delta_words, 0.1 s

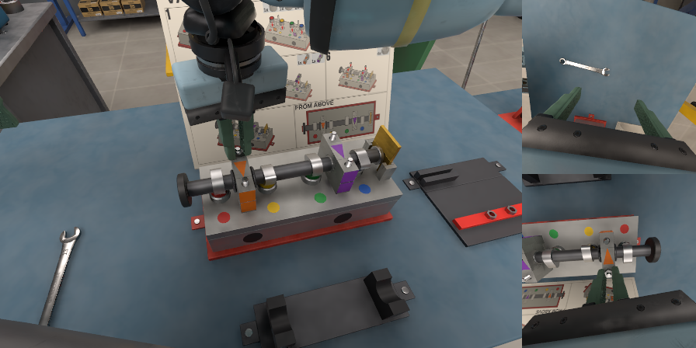R -32 247 246, -1 100 0, -92 0 -38, 12. L -303 194 192, -1 100 -1, -22 1 98, 96. Base. Head 8 51. Camera 1232, 0 78 63, 100 0 0

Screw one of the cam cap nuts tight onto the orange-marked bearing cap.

R right 1 down 1 near 1 cw 28 tipright 1 close 12 L right 0 B500500500
